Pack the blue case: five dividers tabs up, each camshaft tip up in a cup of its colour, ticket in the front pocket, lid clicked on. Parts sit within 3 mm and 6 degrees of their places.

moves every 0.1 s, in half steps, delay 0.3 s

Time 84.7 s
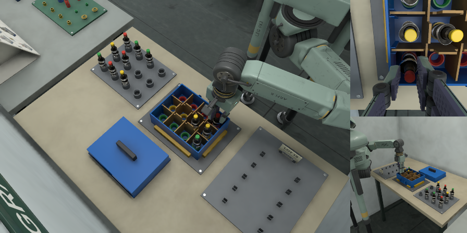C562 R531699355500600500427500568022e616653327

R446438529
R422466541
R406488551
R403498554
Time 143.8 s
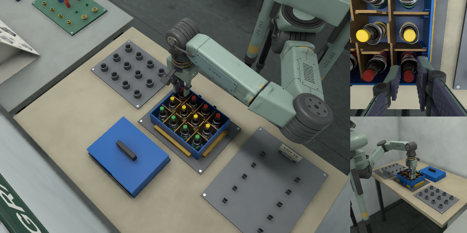C562 R503699380500600501426500568022e574652326

R532432481500518500500e536474502
R554472467500528500500e570488494
R571506455500536500500e589512487
R575518454500540500500e599512493
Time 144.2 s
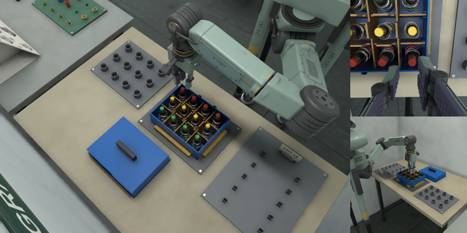C562 R505685379500600500429500571028e575646327

R573520456500540500500e603504501
R573518456500540498500e607504506
R573518456500538498500e599508513
R573518456500540498500e598510519
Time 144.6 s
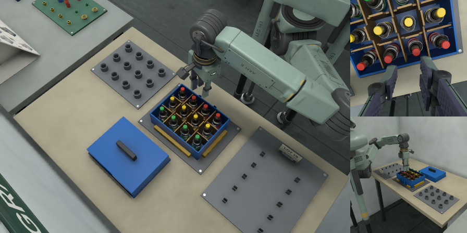C562 R519686370499600500450500587031e592647325

R575518454500540500500e605508528
R575518456500540500500e603506536
R573518456500540498500e596504541
R575520454500540498500e593504548
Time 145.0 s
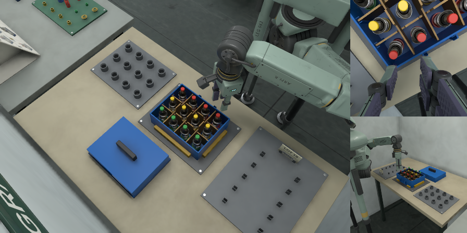C562 R535690360499600500478500597031e615648328

R573518456500538500500e588500556
R575518454498540500500e584510555
R573518454498540500500e574512555
R573518454500540498500e567510556
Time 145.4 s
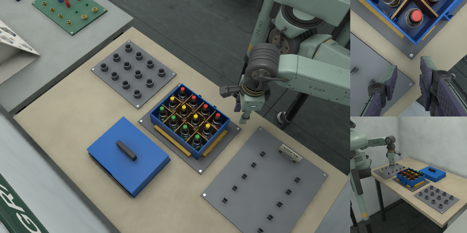C562 R551694351499600501506499600031e636650336

R573518456500540498500e564498564
R575518456498540500500e557510560
R575518456498540500500e552506562
R573518454500540500500e543512554
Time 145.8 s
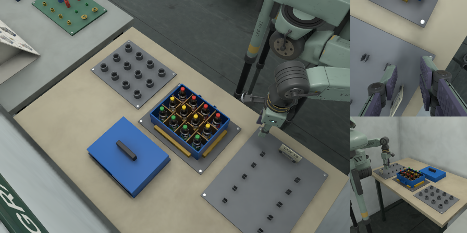C562 R566698341500600501534499594031e653653348

R564516458500536498500e535514543
R552514468498528498500e523504534
R532508481498518500500e513486529
R514502492
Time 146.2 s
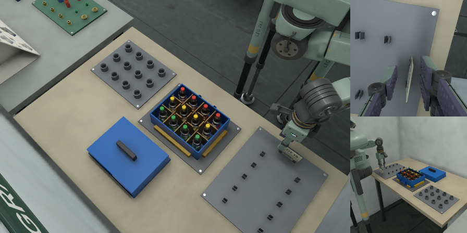C562 R582702331499600501559500580031e664654361

R502500498
hold
hold
R500510500500500498487
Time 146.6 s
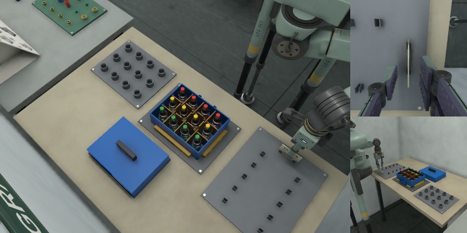C562 R587703328500600500568500573031e668654367

R500520500
R498524500
R500520500500500500473
R500514500
hold
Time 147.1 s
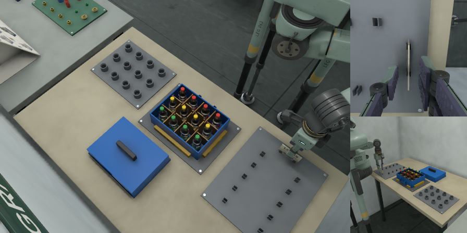C562 R587706328501600500568499573024e668655366

hold
hold
R500484500
R500464500
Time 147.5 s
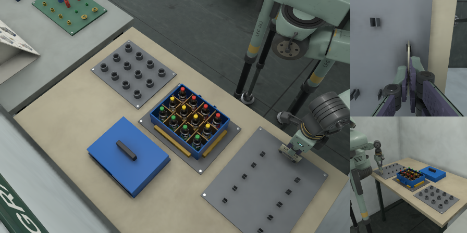C562 R587708328501600500568499573002e668656366

R498432502
R488414508
R458434531
R426470554
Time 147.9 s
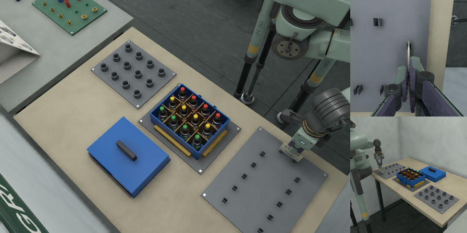C562 R587703328500600500568499573001e668655366

R412492566
R409498568e448456459
R409500568e438472445
R409502568e429488431
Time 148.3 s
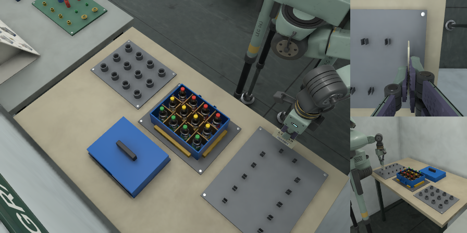C562 R577691336501600500568499573001e663646363

R407502569e414498420
R405500571e402498420
R407502567e390508422
R407504567e379514426
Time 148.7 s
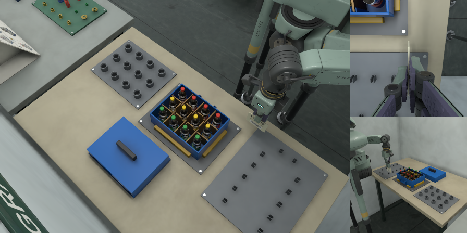C562 R558691350501600500568499573001e649639352

R409510568e372510440
R412516566e370508451
R425516556e388514465
R444512541e418510480
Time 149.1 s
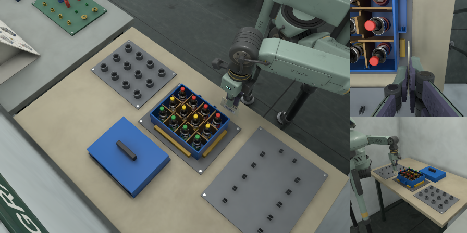C562 R538692365501600500568499573001e626639336

R470508521
R489502506500500502500
hold
hold
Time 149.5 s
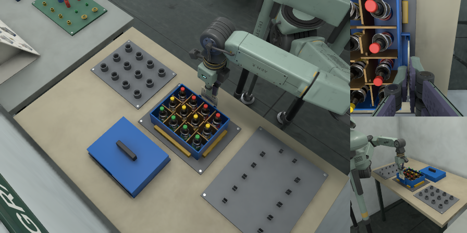C562 R524695375501600500568499573001e602641328

hold
hold
R500504502493500493500
R497510504488500488500e453488502
R495512503490500490500e456508495
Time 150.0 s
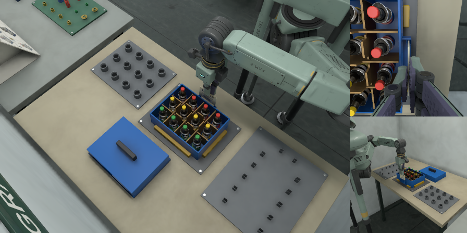C562 R524695375500600500568500573001e601640328

R498512502e473524489
R498508502
R495504503
R497510504502500500500
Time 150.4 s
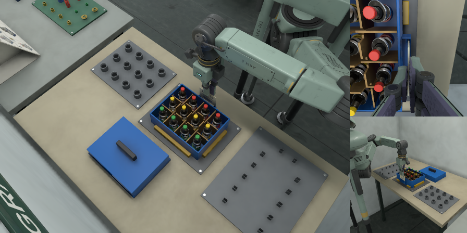C562 R523696376506600494568500573001e594640328

R500516500504500503500
R505522497507500507500
R507522493510500512500
R505516495509500510500
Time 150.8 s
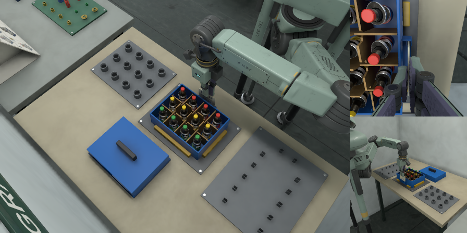C562 R523698376507600494568500573001e592642327

hold
R500500500
hold
hold
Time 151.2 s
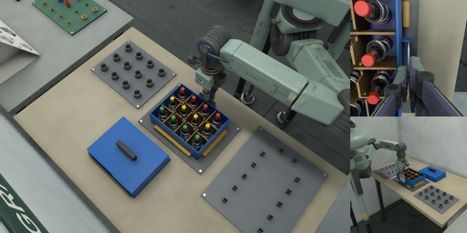C562 R524702375500600500568500573001e599648325

hold
R500500500500500500510
R500500500500500500507
hold
hold
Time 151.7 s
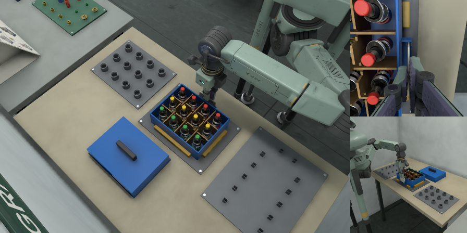C562 R524702375500600500568500573001e599648325

R500488500
R500466500
R491442494500500500518
R478430484
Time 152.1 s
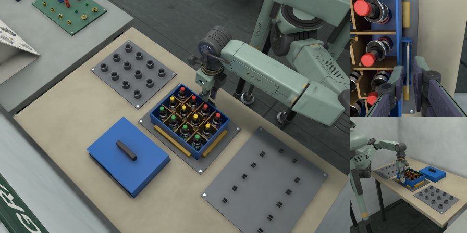C562 R524702375500600500568500573013e599648325

R455442468
R429478451
R413502440
R409512438
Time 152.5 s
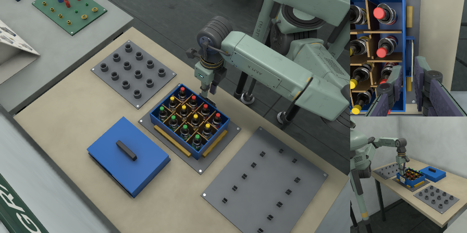C562 R522691374500600500568500573019e598644327

R408512435
R410512436
R410512436
R410516436
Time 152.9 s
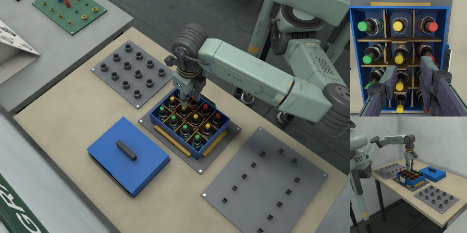C562 R505689362501600501568499573031e586644327

R408520435
R411522438
R410522436
R410524436
